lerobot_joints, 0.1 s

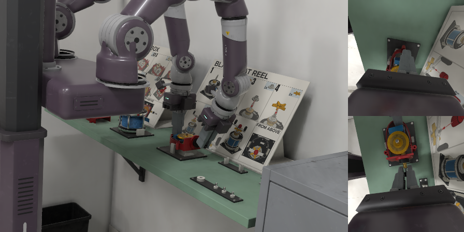R joints 6 38 34 98 68 31 18, 400 -116 61, 0 48 -88, 100 0 0, 11. L joints -27 48 11 105 0 16 -64, 401 17 59, 0 0 -100, 100 -1 0, 0. Torso joints 714. Base. Camera -616 -1271 511, 60 77 -24, 80 -59 8
{"right_j1.pos": 5.8, "right_j2.pos": 38.1, "right_j3.pos": 33.8, "right_j4.pos": 98.3, "right_j5.pos": 68.2, "right_j6.pos": 31.0, "right_j7.pos": 18.4, "right_grip.pos": 11, "left_j1.pos": -26.8, "left_j2.pos": 48.3, "left_j3.pos": 11.2, "left_j4.pos": 104.7, "left_j5.pos": 0.1, "left_j6.pos": 15.6, "left_j7.pos": -63.8, "left_grip.pos": 0, "t1.pos": 714.2, "forward.pos": 0.0, "left.pos": 0.0, "turn_left.pos": 0.0}

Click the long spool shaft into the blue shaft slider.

{"right_j1.pos": 5.6, "right_j2.pos": 38.0, "right_j3.pos": 34.1, "right_j4.pos": 98.1, "right_j5.pos": 68.8, "right_j6.pos": 30.9, "right_j7.pos": 17.8, "right_grip.pos": 27, "left_j1.pos": -26.8, "left_j2.pos": 48.3, "left_j3.pos": 11.2, "left_j4.pos": 104.7, "left_j5.pos": 0.1, "left_j6.pos": 15.6, "left_j7.pos": -63.8, "left_grip.pos": 0, "t1.pos": 714.3, "forward.pos": -0.1, "left.pos": 0.0, "turn_left.pos": 0.0}
